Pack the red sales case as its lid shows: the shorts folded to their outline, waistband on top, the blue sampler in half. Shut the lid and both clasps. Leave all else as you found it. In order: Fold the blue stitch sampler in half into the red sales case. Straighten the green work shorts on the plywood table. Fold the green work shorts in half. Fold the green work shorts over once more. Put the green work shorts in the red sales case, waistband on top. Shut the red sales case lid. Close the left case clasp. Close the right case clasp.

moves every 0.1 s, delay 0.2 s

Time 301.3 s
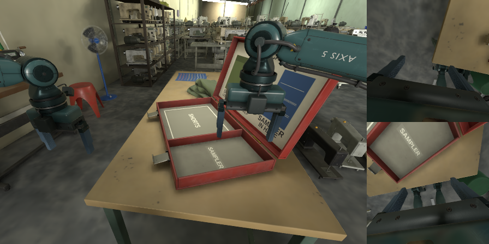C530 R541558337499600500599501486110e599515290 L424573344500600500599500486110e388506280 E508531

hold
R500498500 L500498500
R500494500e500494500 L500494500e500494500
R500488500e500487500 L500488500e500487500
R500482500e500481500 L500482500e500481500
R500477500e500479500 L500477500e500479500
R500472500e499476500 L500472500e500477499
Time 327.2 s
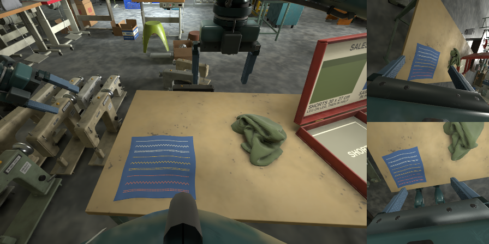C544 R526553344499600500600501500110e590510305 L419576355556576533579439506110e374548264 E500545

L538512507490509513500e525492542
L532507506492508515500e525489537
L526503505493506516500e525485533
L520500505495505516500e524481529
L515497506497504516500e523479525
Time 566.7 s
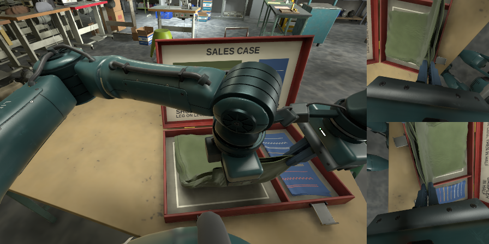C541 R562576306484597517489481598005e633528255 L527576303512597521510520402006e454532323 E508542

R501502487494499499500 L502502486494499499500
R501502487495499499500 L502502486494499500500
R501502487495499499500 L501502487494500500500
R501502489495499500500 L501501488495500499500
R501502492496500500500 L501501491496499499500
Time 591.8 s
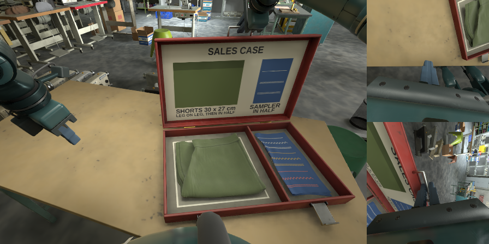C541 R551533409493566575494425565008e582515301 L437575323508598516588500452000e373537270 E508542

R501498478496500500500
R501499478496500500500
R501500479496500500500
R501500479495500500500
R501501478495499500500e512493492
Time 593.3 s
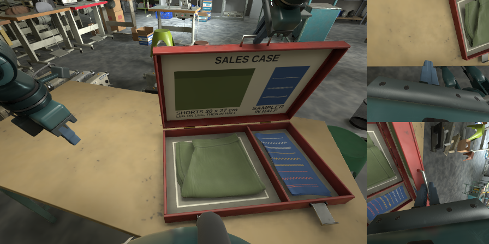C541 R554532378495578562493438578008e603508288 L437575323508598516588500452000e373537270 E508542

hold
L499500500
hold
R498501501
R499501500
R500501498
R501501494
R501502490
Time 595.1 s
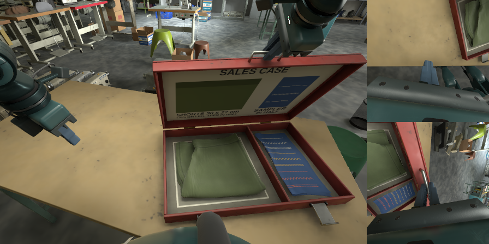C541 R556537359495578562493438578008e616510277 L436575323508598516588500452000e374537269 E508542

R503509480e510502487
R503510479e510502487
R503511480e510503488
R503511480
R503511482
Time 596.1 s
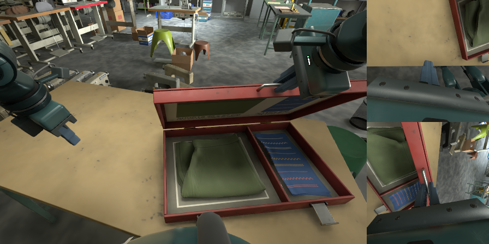C541 R559547338494579562493438578008e626514265 L436575322508598516588500452000e374537269 E508542

hold
R501500501500500500500
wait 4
R500500502 B499499501
B498498501
R499500503 B498497501
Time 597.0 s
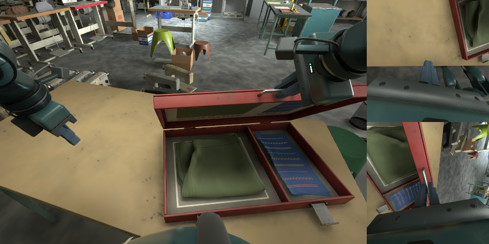C541 R559549335494579561493438578008e627515264 L436575323508598516588500452000e374537269 E508542

R499499503 B498497501
R499499504500501500500 B498496502
R498499504 B498496502
R498500504 B497495503
R497500504 B496494503
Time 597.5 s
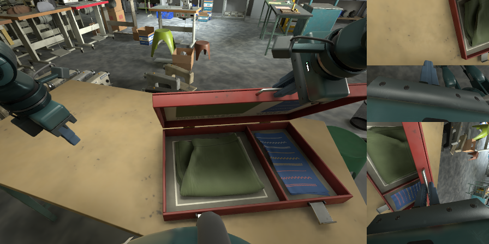C541 R558549336494579561493439579008e626515265 L436575323508598516588500452000e373537270 E508542

R497500504500501500500 B496493503
R496500505 B496493503
R496500505 B496493503
R496500505500501500500 B495492504
R496500506 B495491504
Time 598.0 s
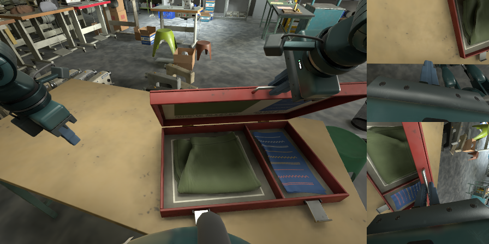C541 R556549338495579561494439579008e624514268 L436575323508598516588500452000e373537270 E508542

R495500506 B494491504
R495500506500501500500 B494491505
R495500506 B494490505
R494500507500501500500 B494489505
R493500507 B493489505
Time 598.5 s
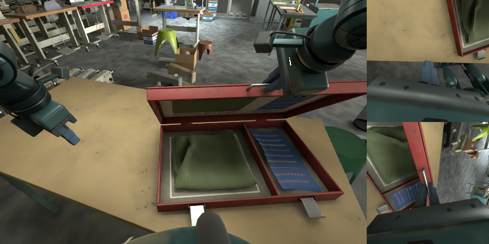C541 R554549341496579561495439579008e621513271 L436575323508598516588500452000e373537270 E508542

R494501507500501500500 B493489506
R493501507 B493488506
R492500508500501500500 B492488506
R492500508 B492487506
R492501508500501500500e493496506 B492487506
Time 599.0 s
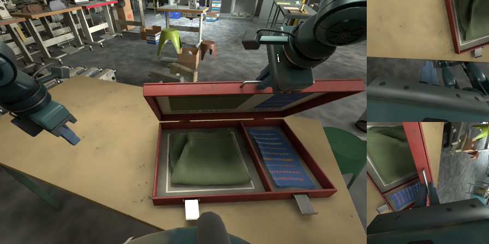C541 R550549345498579561497439579008e618512276 L436575323508598516588500452000e373537270 E508542

R492500508e492495506 B492487506
R492500509500501500500 B492486506
R491500510 B492486507
R491501509500501501500 B491486507
R491501509 B491486507
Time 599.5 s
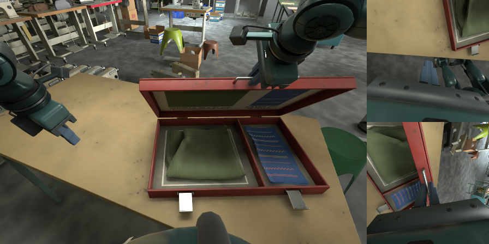C541 R547548349499579561499439579008e613510280 L436575323508598516588500452000e373537270 E508542

R490501509500501500500 B491485507
R490500510 B491485507
R490500510500501500500 B491485507
R490500510 B491485507
R490500510501501501500 B491485507
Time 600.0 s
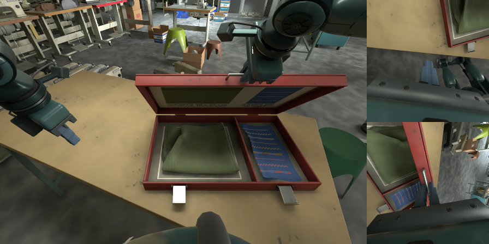C541 R543548354501579561501439579008e608509284 L436575323508598516588500452000e373537270 E508542

R490501510 B491485507
R490501510500501500500 B491485507
R490501510 B491485507
R490501511500501500500 B490485507
R490501511 B490485508
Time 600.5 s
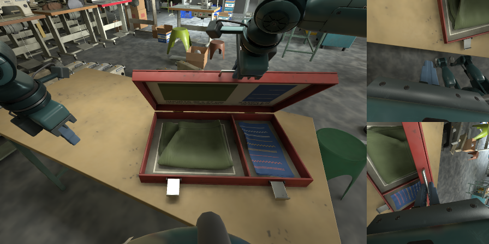C541 R539548359503579561503439579008e603509288 L436575323508598516588500452000e373537270 E508542

R490501510500501501500 B491485508
R489501510 B491485507
R489500510500500501500 B491485507
R489501510 B491485507
R490500510500500500500 B492486507
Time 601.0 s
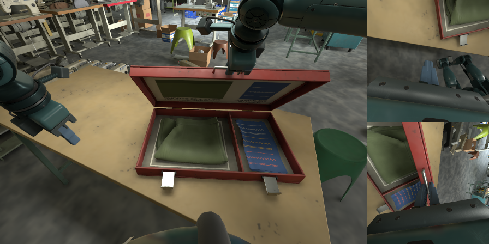C541 R535548364504579561505439579008e597509292 L436575323508598516588500452000e373537270 E508542

R490501510500501500500 B492486506
R490501510 B492486506
R490501509 B491486507
R490501509501500501500 B491487507
R490501509e489498504 B492487506
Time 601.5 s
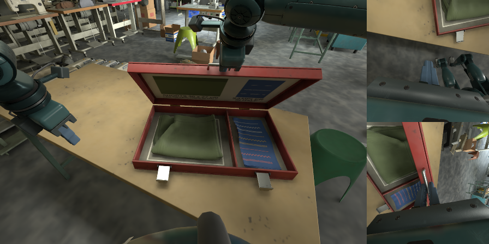C541 R532548369505579561507439579008e592509295 L436575323508598516588500452000e373537270 E508542

R490500509500500500500 B493487506
R490500509500500500500 B493488506
R491501509500500501500 B493488506
R490501508500500501500 B493488505
R490501508 B493489505
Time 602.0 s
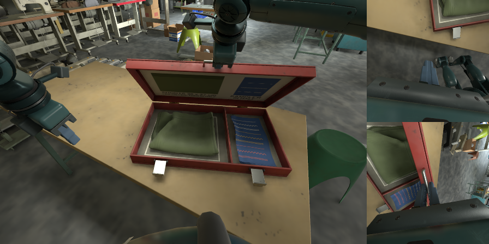C541 R529548374507579561509439578008e587509297 L436574323508598516588500452000e373537270 E508542

R491501508500500500500 B493490505
R491501507 B494490505
R491501507 B494490505
R491500507501500501500 B494491504
R492500507 B495492504
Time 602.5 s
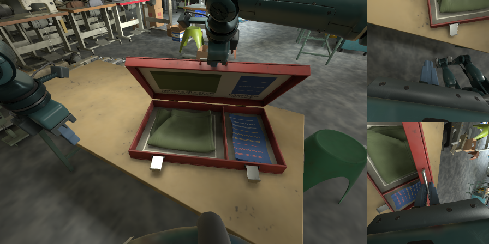C541 R527548377508579561510439578008e582510299 L436574323508598516588500452000e373537270 E508542

R492500506 B496492504
R492500506 B496492504
R492501505500499500500 B495493503
R492501505 B496494503
R493501504500500500500 B497495502
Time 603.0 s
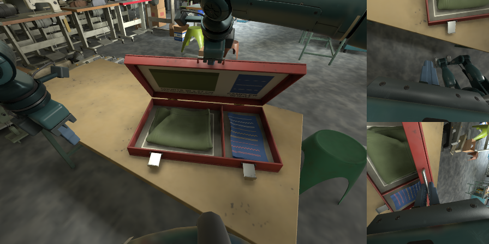C541 R525548381509579561511438578008e579510300 L436574323508598516588500452000e373537270 E508542

R493501504 B497495502
R493501504 B497495502
R494501503 B497496502
B498497502
R495500502 B499498501
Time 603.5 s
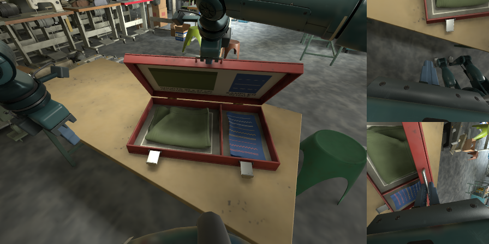C541 R524548382510579561512438578008e576511301 L436574323508598516588500452000e373537270 E508542

B499498501
R495500501
hold
hold
R500501499500500500500
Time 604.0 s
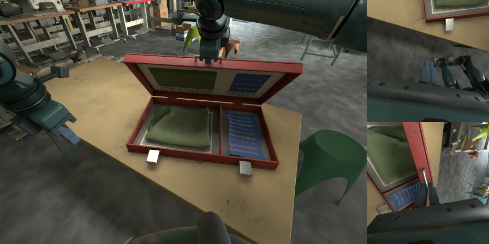C541 R523548383510579561512438578008e575511301 L436574323508598516588500452000e373537269 E508542

R500502498
R500503497
R500504495
R499506493500500500500
R499507492
R499509490501500500500
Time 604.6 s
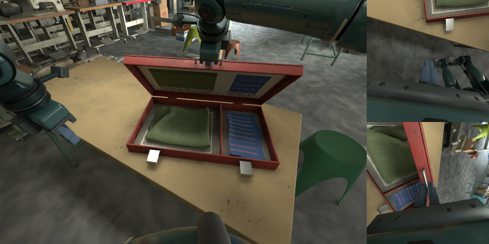C541 R524550381510579561512438578008e577511301 L436575322508598516588500452000e374537269 E508542

R498510488
R498512486
R498514485501500500500
R497515484
R497516484
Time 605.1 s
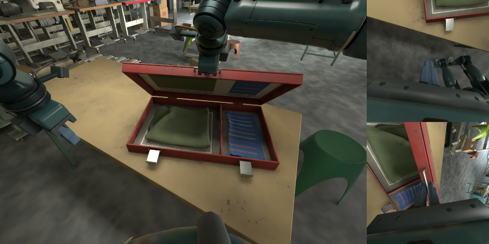C541 R523555375510578562512437577008e580512300 L436575322508598516588500452000e374537269 E508542

R497517484501500500500
R497517484e504501499
R497518485
R497518486501500500500
R497519485
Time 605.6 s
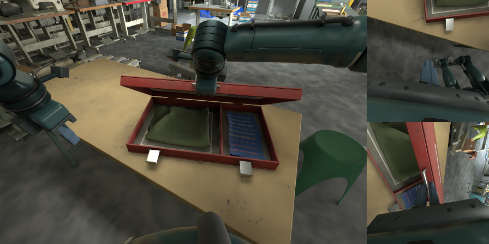C541 R521564366510576564512435575008e584513300 L436574322508598516588500452000e373537269 E508542

R497519486
R497519487501500500500
R497519487
R497520488501500500500
R497520488
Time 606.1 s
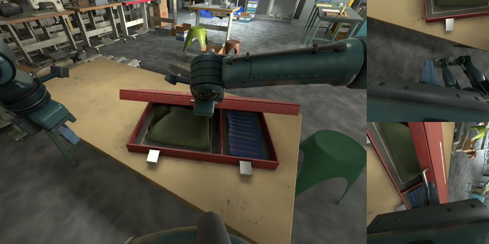C541 R520574358511575565512434574008e585517301 L436574323508598516588500452000e373537269 E508542

R497521489e496507503
R497520489501500500500
R497521490
R497522490501499500500
R497521491
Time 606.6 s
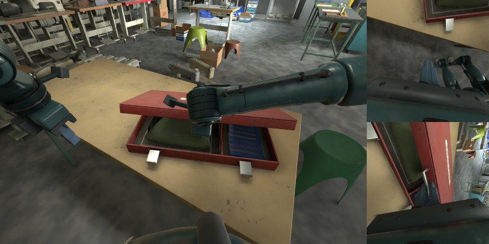C541 R519585352511574567512432573008e584521302 L436575323508598516588500452000e373537269 E508542

R497521491501500500500
R497522492
R497522492501500500500
R498520493e495510502
R498520494e495509502
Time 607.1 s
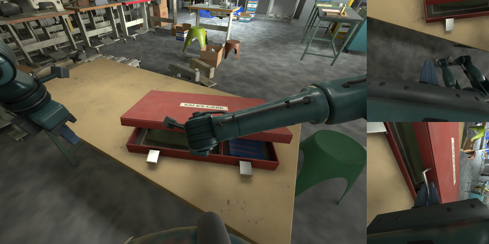C541 R519598348511572568512431571008e582529304 L436575322508598516588500452000e373537269 E508542

R498517495501500500500
R498516496
R498514496
R498511497
R498508497
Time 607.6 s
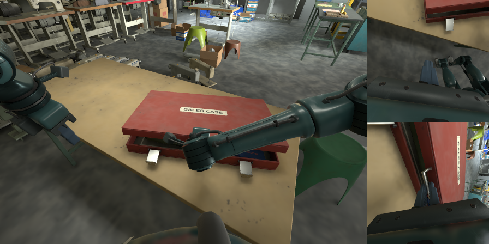C541 R518608345511571569512430570008e580535305 L436574322508598516588500452000e373537269 E508542

R498506498501500500500
R498504498
R498502498
hold
hold
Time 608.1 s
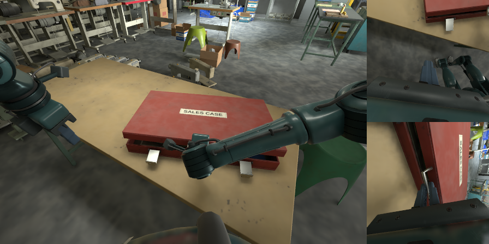C541 R518612344512570570512429569008e578538305 L436574322508598516588500452000e373537269 E508542

hold
R498499499
R499500500
R499500500
R499501500
R499503499
R498504499
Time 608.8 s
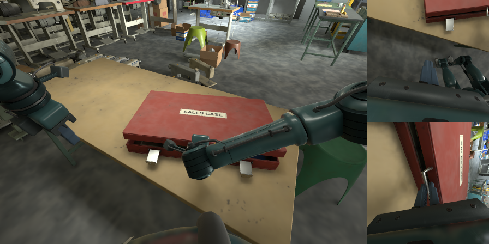C541 R518612344512570570512429569008e578539305 L436574322508598516588500452000e373537269 E508542

R498505499
R498504499
R499504499
R499504499
R499505499
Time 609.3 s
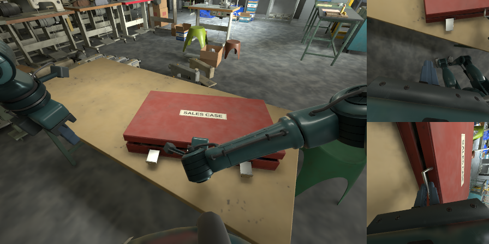C541 R518615344512570570512429569008e578541305 L436574322508598516588500452000e373537269 E508542

R498505499
R498505499
R499505499
R499504499e496498501
R499504499e496498501
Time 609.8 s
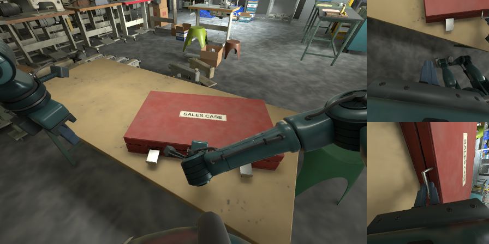C541 R518618344512570570512429569008e577543305 L436574322508598516588500452000e373537269 E508542

R499504499e499502500
R499506499499499500500
R499508499
R499500500499500500500
L500500501
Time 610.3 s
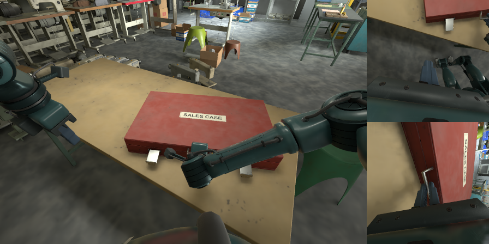C541 R518620344511570571511428569008e576543306 L436574323508598516588500452000e373537270 E508542

hold
hold
hold
hold
R499500499 L500501501500501500500
L500503502500502500510
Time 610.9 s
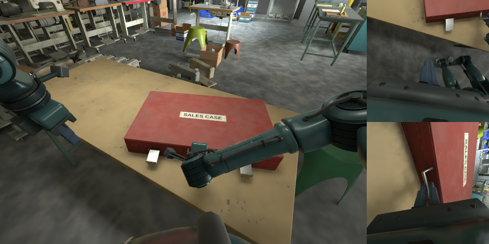C541 R518620344512570570511429569008e576543305 L436574322508598516588500452000e373537269 E508542

L501505503500504501506
L503507505501506501506
L504510506501508502500
L505512507501509502505
L506514509501512503500
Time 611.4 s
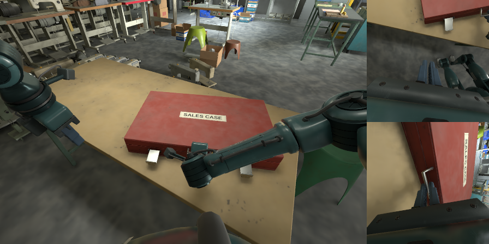C541 R518620344512570570511429569008e576543305 L437577324508598516584502446006e374537271 E508542

L507516510502514503506
L508518510502515503500
L508518510502516504506
L509518510502517504500
L510518509502517503505
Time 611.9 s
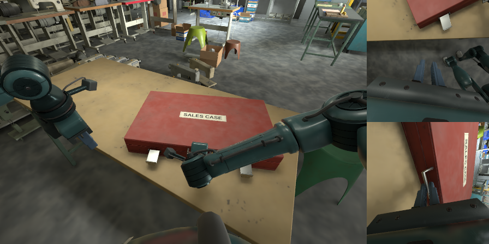C541 R518620344512570570511429569008e576543305 L441585329507598516569507428021e376540276 E508542

L510518508501516503500
L510517508502516504506
L510517507502517504500
L510517507502517504506
L510516506502516503500
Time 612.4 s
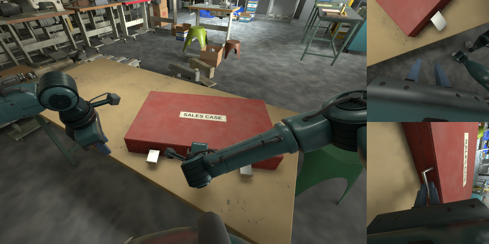C541 R518620344512570570511429569008e576543305 L446595334505598517542514410034e380544284 E508542

L510516505502516503505
L510516505502516504500
L510516504502517504506
L510516503501517504500
L510515503502516503504e508504509
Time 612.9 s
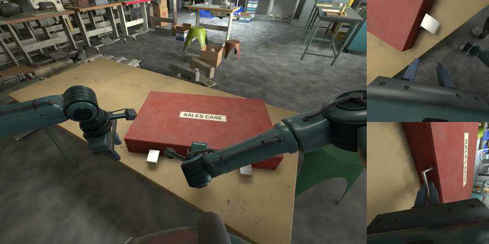C541 R518620344512570570511429569008e576543305 L452604337504598519512519402049e384548289 E508542

L511514503504514503500e505502507
L511514502506512502500
L513514502510507500500
L514513501515502498500
L517512500517500497500
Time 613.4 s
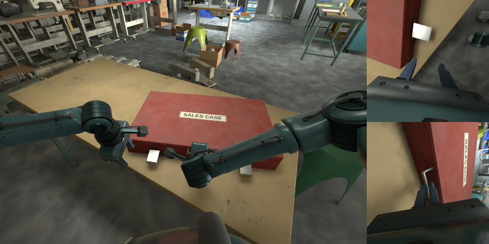C541 R518620344512570570511429569008e576543305 L458612339504597525485525404055e388551293 E508542

L519512499517500497500
L519511498517500497500
L517510498517500497500
L514509499517500497500
L511508500517500498500
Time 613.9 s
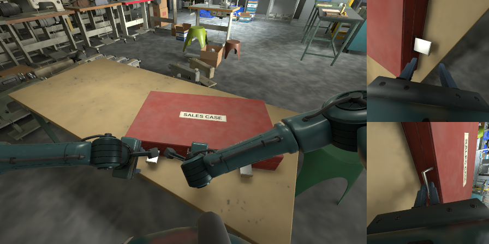C541 R518620344512570570511429569008e576543305 L466618339508586551486551415055e390558293 E508542

L510507500516500498500
L508506501515500497500
L506505500513500497500
L504504500511500498500
L503503500509500499500
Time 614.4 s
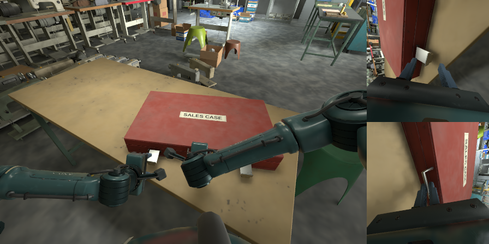C541 R518620344512570570511429569008e576543305 L473623339512565575490576436055e393568292 E508542

L502502501507500499500
L501501501505500500500e502502501
L500501500503500500500
hold
hold
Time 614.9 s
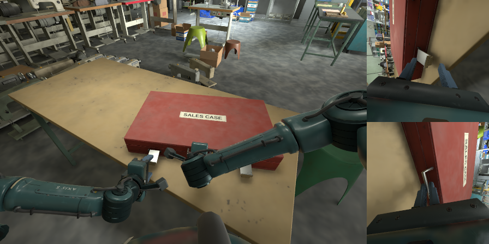C541 R518620344512570570511429569008e576543305 L474624339513554583491584447055e395573290 E508542

L500500500
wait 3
L500501501
L500502502499500500500
L500503502497500500497
L500503503497501501500
L500503504497501501500
L500503504497500500500
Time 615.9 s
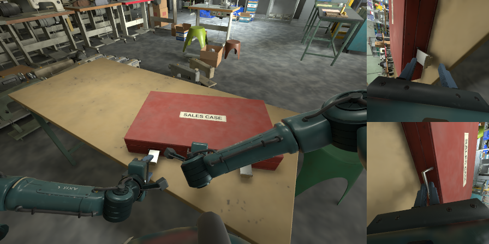C541 R518620344512570570511429569008e576543305 L474625340513555583492584446055e395573290 E508542

L500503504497500500500
L500502505497500501500
L500501505497500501500
L501501505497500500497
L501501505497500500497
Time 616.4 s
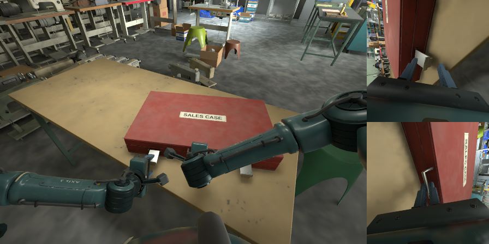C541 R518620344512570570511429569008e576543305 L474626342513559580490581442052e395572292 E508542

L500501506
L500501506499500500500
L500500505
L501500505499500500500
L501500506
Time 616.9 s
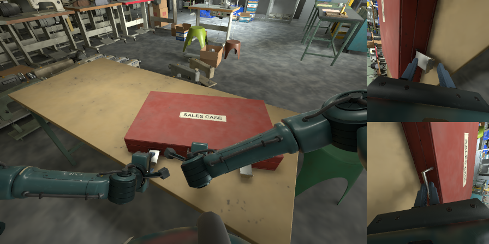C541 R518620344512570570511429569008e576543305 L474627345513563577490578438049e396571293 E508542

L501500506
L500500505
L500500503
hold
L501499502500500500500
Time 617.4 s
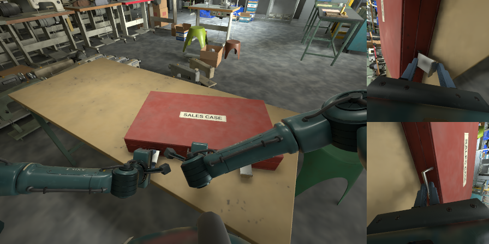C541 R518620344512570570511429569008e576543305 L475627348513564576490577437049e397570294 E508542

hold
L500499501
hold
L500498500500500500500
L500496499499500501500
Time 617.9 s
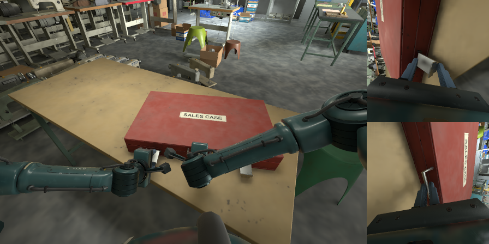C541 R518620344512570570511429569008e576543305 L475627348512564576490577436049e397570295 E508542

L500494499498500501500
L500494499498500500500
L500494499498500500500
L500494500
L500494500498500500500
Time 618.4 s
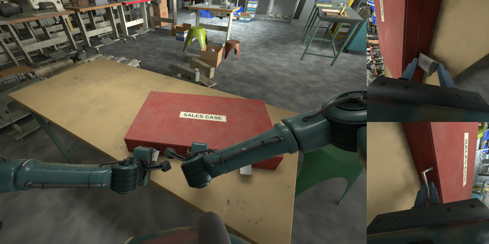C541 R518620344512570570511429569008e576543305 L475625347512567573489574434049e397569295 E508542

L500494501
L500494501498500500500
L500494501
L500494501498500501500
L500494501498501501500
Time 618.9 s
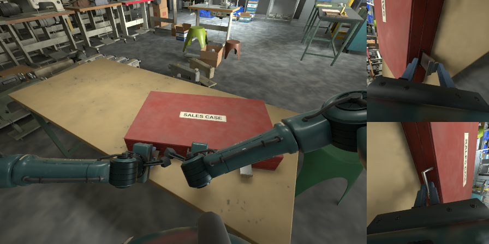C541 R518620344512570570511429569008e576543305 L475622347512569571489572431049e396567296 E508542

L500494501498501500500
L500495502498500500500
L500496502
L500495502498500500500
L500495502498500500500
